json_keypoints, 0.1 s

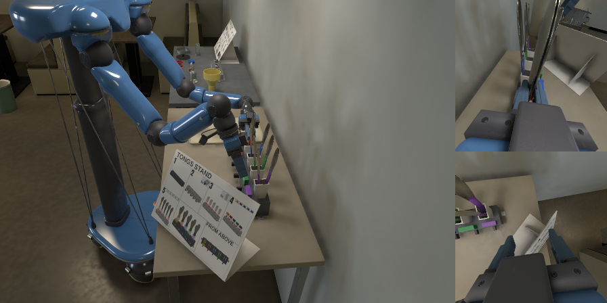R 652 -458 331, 38 -17 -91, 20 -95 26, 71. L 661 -36 188, 23 -93 -28, -97 -24 3, 15. Base. Camera 699 -1289 992, -9 81 -58, 99 14 4
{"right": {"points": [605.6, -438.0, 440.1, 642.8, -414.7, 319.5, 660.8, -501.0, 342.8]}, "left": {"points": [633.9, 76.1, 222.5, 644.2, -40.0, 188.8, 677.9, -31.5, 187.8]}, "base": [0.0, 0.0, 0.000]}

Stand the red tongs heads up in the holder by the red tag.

{"right": {"points": [607.7, -438.2, 439.3, 644.7, -414.9, 318.7, 662.7, -501.2, 341.9]}, "left": {"points": [633.5, 74.7, 215.6, 624.7, -45.7, 181.3, 695.7, -27.8, 178.8]}, "base": [0.0, -0.1, 0.000]}
